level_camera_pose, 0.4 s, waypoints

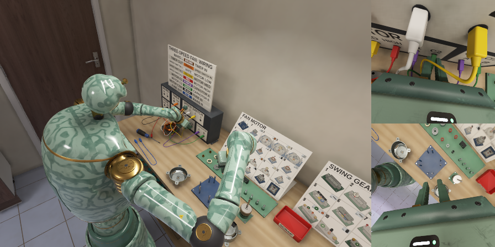R 192 644 551, -3 96 29, 100 0 10, 22. L 58 874 1124, 52 76 40, 61 -1 -79, 11. Base. Camera 932, 2 60 80, 100 -4 0
R548661388497596529600500510022 L514718531552576540561499421011 B500500500

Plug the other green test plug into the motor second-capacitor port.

R549661388497596529600500510022 L516719533553575540562499421000
